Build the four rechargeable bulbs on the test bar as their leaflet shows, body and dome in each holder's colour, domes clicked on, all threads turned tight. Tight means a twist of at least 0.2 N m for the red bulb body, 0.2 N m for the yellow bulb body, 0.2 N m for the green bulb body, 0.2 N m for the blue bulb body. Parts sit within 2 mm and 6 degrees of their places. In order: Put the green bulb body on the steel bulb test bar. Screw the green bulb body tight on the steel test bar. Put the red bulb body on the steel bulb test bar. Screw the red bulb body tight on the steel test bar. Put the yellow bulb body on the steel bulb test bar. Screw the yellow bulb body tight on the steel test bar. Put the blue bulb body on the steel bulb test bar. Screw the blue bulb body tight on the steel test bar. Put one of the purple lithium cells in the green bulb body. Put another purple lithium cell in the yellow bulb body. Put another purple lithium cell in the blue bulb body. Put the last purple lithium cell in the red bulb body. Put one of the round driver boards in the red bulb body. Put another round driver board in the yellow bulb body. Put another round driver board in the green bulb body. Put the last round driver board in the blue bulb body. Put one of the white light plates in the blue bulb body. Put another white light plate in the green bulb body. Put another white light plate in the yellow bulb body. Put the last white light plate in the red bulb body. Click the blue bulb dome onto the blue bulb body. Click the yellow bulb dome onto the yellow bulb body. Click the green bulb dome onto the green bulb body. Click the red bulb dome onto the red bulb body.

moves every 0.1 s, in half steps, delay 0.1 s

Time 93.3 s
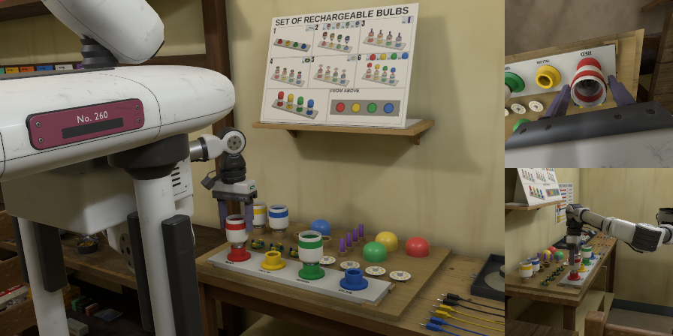C513 R482617566500600500413500549068e400571531

R500500500500394500500
R500500500499394502500
R500500500499394502500
R500500500500394500500
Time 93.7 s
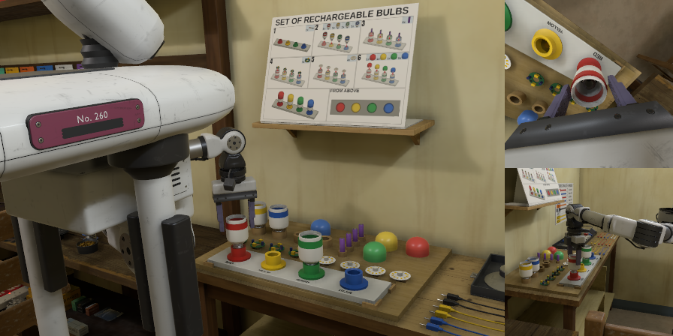C513 R482617566500600500406500466068e401566530

R500500500500394500500
R500500500500394500500
R500500500500394500500
R500500500500394500500
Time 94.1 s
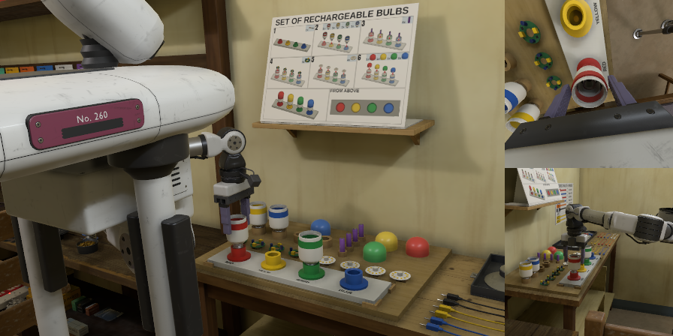C513 R482617566500600500457500410068e400561529

R500500500500394500500
R500500500500394500500
R500498500500394500500
R500498500499394502500
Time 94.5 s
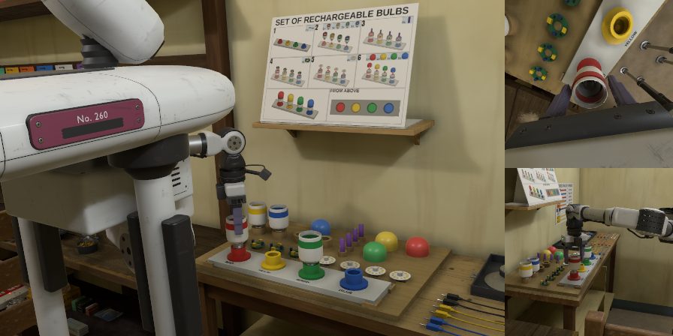C513 R482617566500600500532500405068e401556528

R499500502499394502500
R500500500500394500500e505476493
R500500500502394501500e497496497
R500500500502394501500e497508501
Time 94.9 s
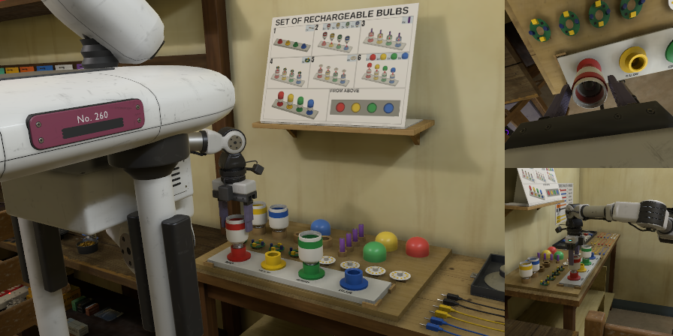C513 R482617566500600500590500456068e402551527

R500500500500394500500
R500500500500394500500e500500500
R500500500500402500500e500510504
R500500500500438500500
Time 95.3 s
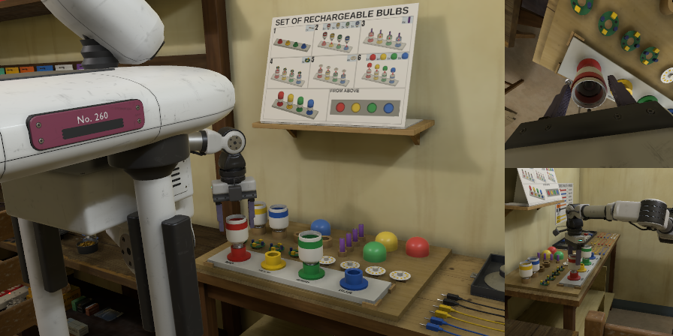C513 R482617566500600500598500522068e402551527

hold
R500500500500496500500
R500500500500500500486
hold
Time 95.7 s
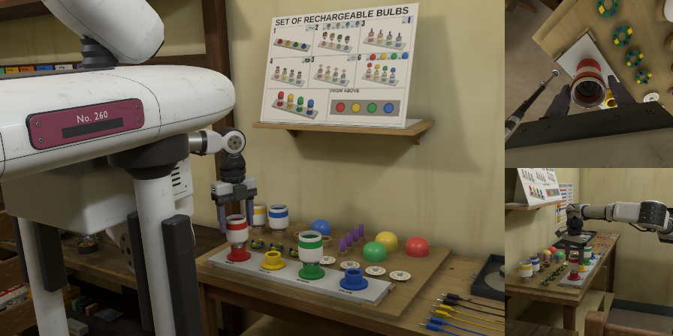C513 R482617566500600500588500548068e401552527

hold
hold
hold
hold
R502500501500508500500
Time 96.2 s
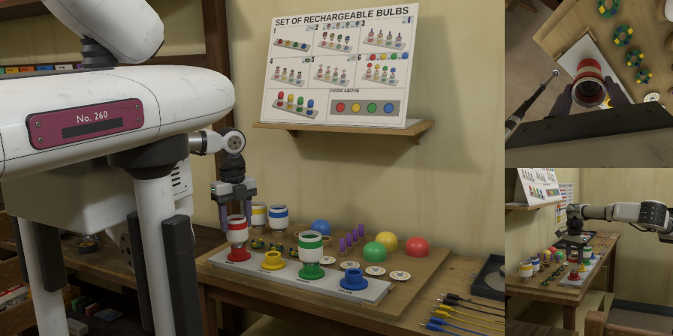C513 R482617566500600500588500548057e401552527

R502502501500542500500
R502502501500582500500
R502502501500602500500
R500502500500606500500
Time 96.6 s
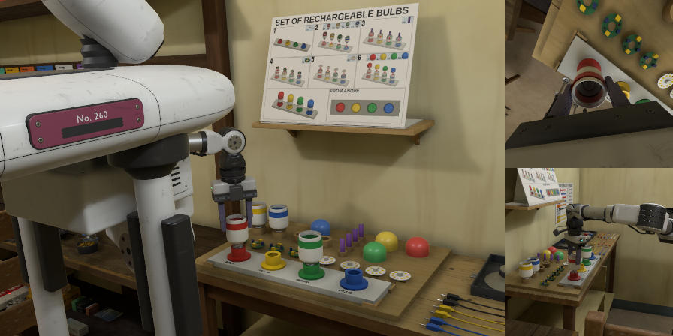C513 R482617566500600500599500510057e401554527

R500502500498606499500
R500502500498606499500
R500502500500606500500
R500502500501606498500
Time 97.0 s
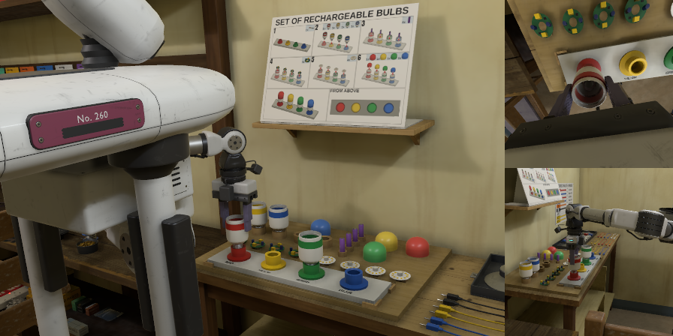C513 R482617566500600500578500438057e401560529

R500502500499606497500
R500502500500606500500
R500502500500606500500
R499504502498606499500e498532506
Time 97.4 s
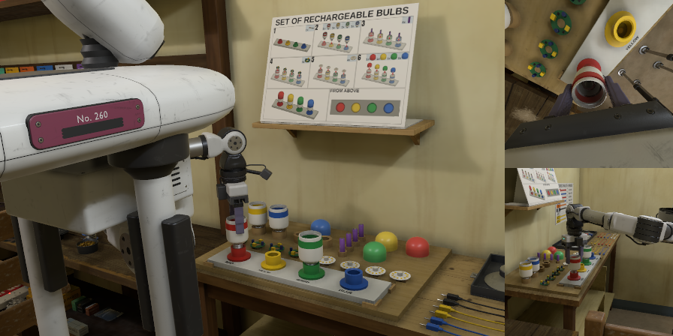C513 R482617566500600500512500401057e400564530

R499504502498606499500
R499504502498604499500
R499504502498604499500
R499504502500606500500
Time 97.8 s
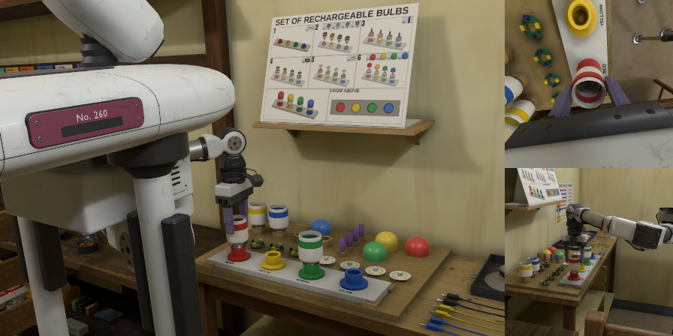C513 R482617566500600500432500426057e400570531

R499504502500606500500
R499504502500606500500
R501504503500606500500
R501504503498606499500
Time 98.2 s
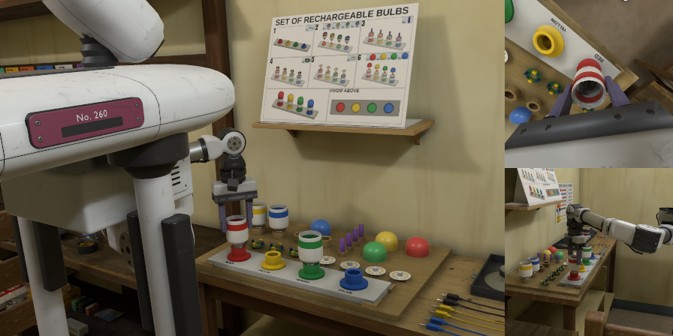C513 R482617565500600500401500486057e400572531

R500504504498604499500e499484497
R500504504501604498500
R501504503501606498500
R503504503501600498510
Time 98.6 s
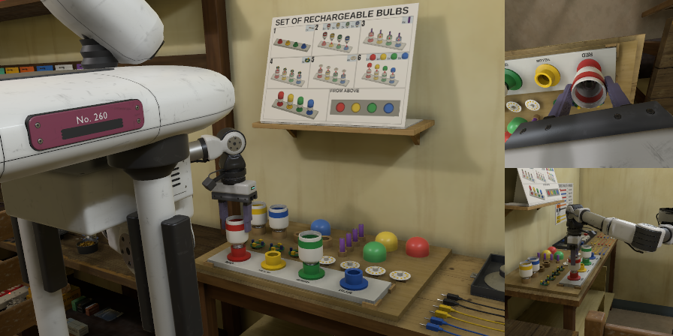C513 R481617566499600500419500558057e400571531

R503504503501562498509
R503504503501524498500
hold
hold
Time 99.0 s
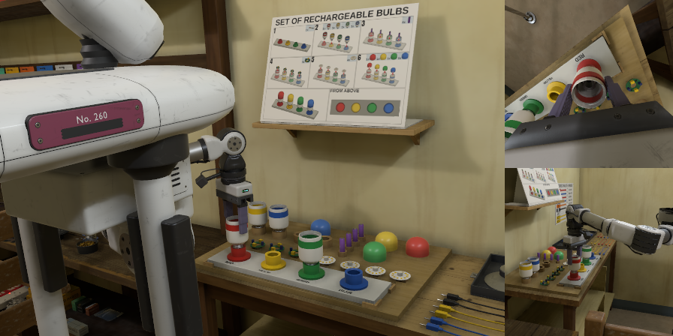C513 R481618566499600500447500585061e401573531

hold
R501498498500492500500
R501498498500454500500
R500500500500412500500
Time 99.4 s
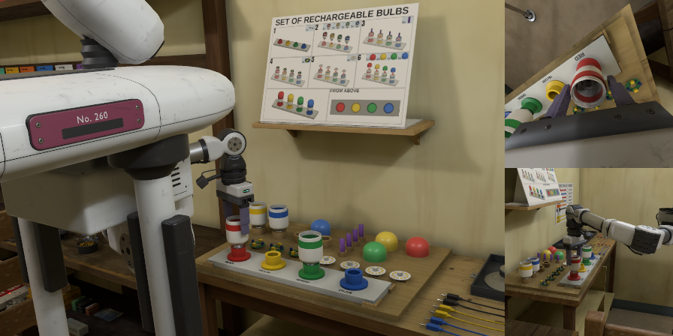C513 R482618566500600500442500581066e401573531

R500500500500390500500
R500500500500386500500
R500500500500386500500
R499500502500386500500
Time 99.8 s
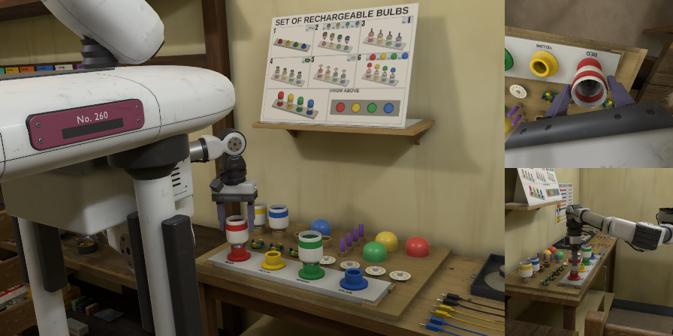C513 R482618566500600500401500516066e400570531

R497500501500388500500
R500500500500388500500
R501498498500386500500
R500498500499386502500
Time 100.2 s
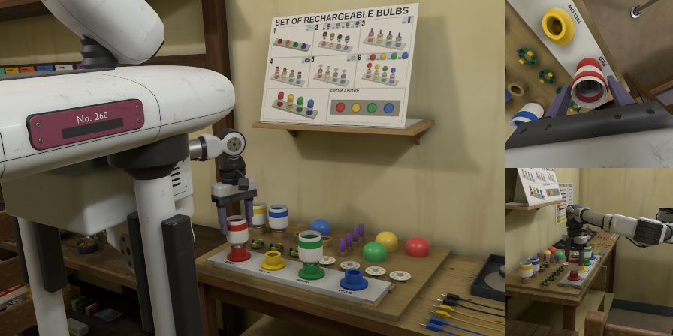C513 R482618566500600500421500438066e400566530

R500500500500388500500
R500500500500388500500
R500500500500386500500
R500500500500386500500
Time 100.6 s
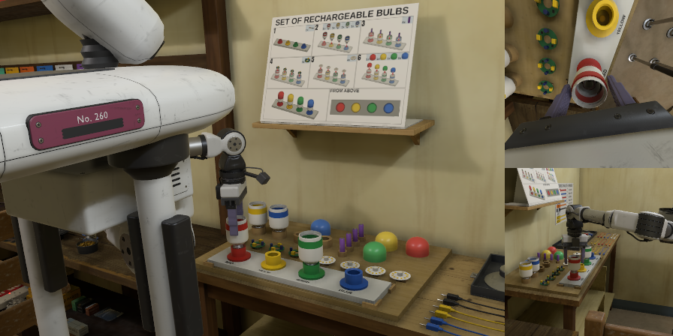C513 R482618566500600500493500400066e400561529

R500500500500386500500
R499500502500388500500
R499498502500388500500
R500498500500386500500
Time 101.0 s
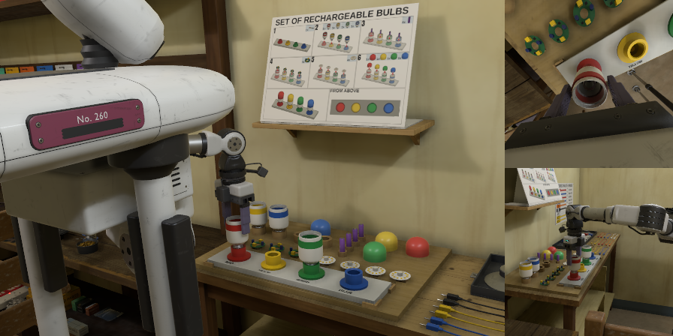C513 R482618566500600500569500427066e401555527

R500500500499386502500e503490499
R500500500499394502500e498510504
R500500500500434500500
R500500500500476500500
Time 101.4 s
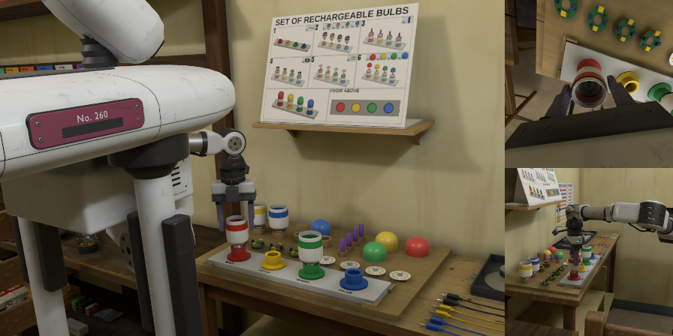C513 R482618566500600500600500496066e402552527

R500500500500496500500
hold
R500500500500492500500
R500500500500454500500
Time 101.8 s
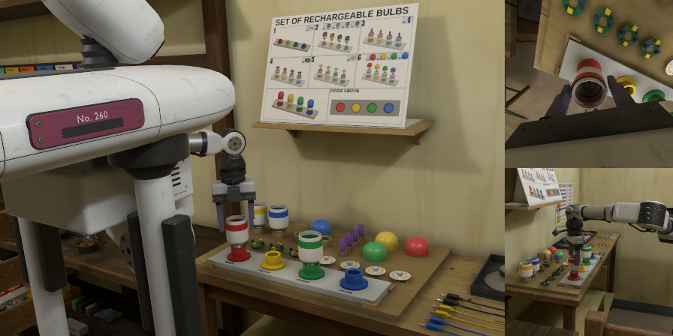C513 R482618566500600500600500501066e402552527

R500500500500414500500e501506503
R500500500502392501500e499506502
R500500500500388500500e499496497
R500500500500386500500e501506503
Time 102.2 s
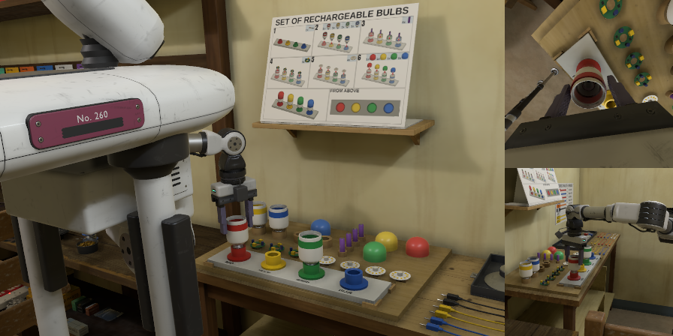C513 R482618566500600500574500568066e402552527

R500500500500386500500
R500500500500386500500
R500498500499394502500
R500498500499434502500e506482496
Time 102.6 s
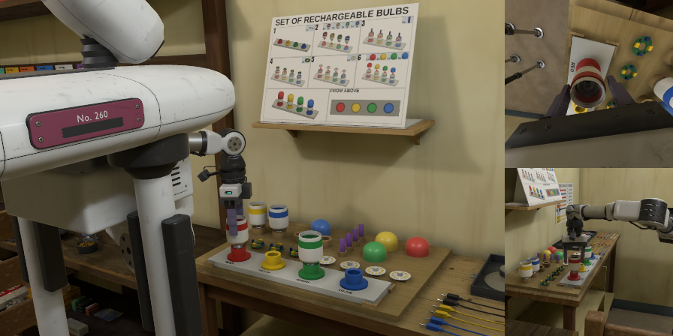C513 R482618566500600500510500599066e402550526

R500500500500476500500
hold
R500500500500500500500
R500500500500500500488
hold
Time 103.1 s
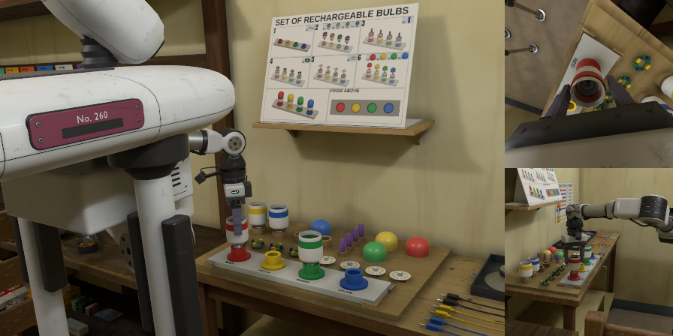C513 R482618566500600500490500600066e403548526

hold
hold
hold
hold
R501500503500508500500
